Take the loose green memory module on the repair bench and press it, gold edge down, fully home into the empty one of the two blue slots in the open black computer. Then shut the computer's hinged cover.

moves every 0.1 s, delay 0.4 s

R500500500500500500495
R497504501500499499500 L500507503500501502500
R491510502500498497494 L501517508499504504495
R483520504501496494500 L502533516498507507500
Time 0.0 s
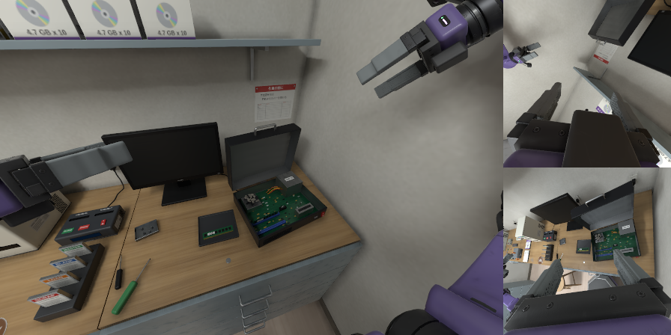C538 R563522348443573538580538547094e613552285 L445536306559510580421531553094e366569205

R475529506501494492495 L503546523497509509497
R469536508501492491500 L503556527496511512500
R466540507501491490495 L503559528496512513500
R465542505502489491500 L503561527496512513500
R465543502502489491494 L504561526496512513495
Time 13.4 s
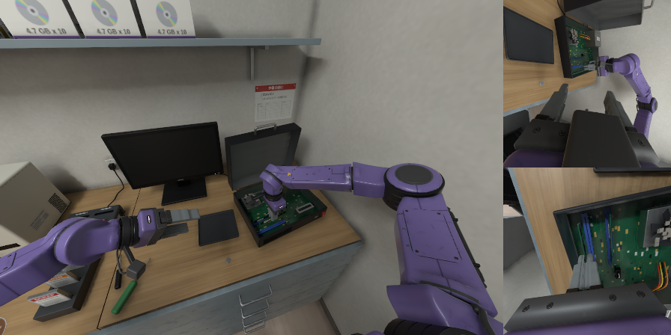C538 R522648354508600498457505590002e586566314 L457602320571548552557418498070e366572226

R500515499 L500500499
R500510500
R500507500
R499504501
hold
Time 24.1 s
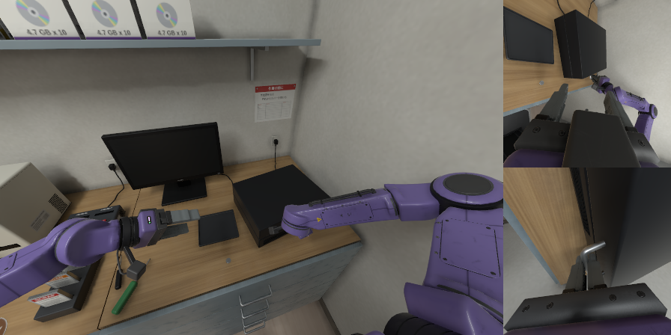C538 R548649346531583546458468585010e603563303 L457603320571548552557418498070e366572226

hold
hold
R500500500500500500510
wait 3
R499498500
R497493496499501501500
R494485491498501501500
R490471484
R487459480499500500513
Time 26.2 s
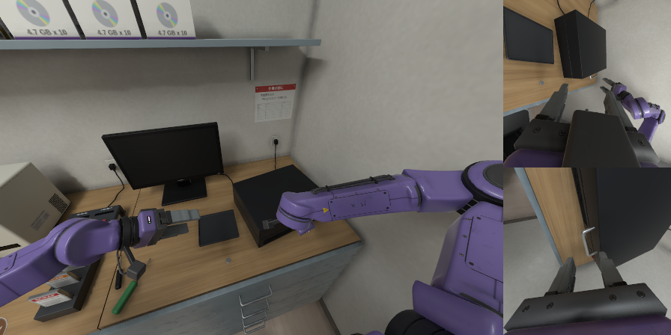C538 R541626336531584545459469586045e603553298 L457603320571548552557418498070e366572226

hold
hold
hold
hold
hold
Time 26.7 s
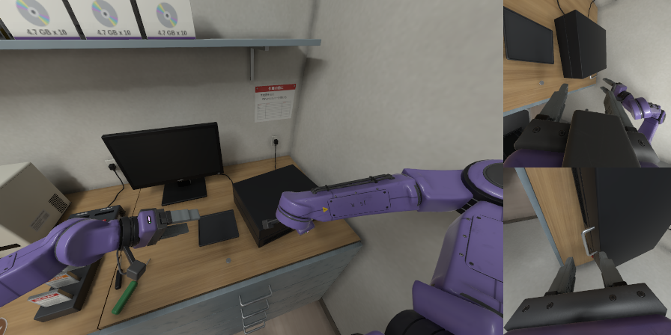C538 R541626336531584545459469586045e603553299 L457603320571548552557418498070e366572226

hold
hold
hold
hold
hold
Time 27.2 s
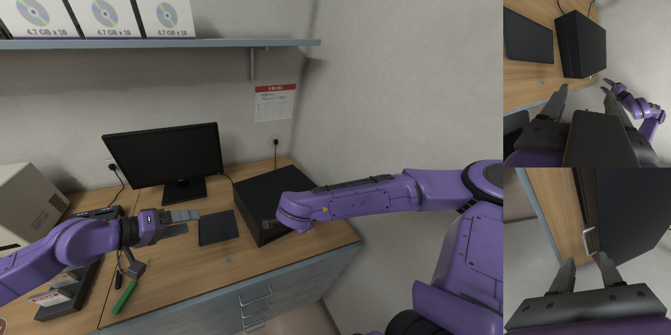C538 R541626336531584545459469586045e603553299 L457603320571548552557418498070e366572226

done
